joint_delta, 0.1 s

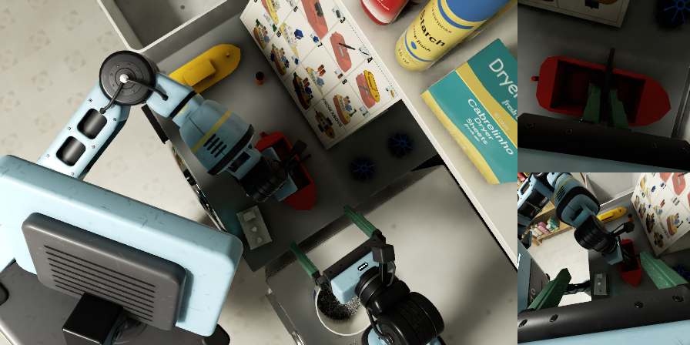R joints 102 43 -30 108 -67 89 -5, 458 -144 317, 5 80 -60, 97 -18 -16, 110. L joints 131 13 -105 101 -100 72 79, 512 -13 57, 32 -7 -95, -21 -98 0, 12. Torso joints 378. Base. Camera 405 -33 1069, 5 6 -100, 73 -69 0

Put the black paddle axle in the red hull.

L497498498497491496501488 B500500500
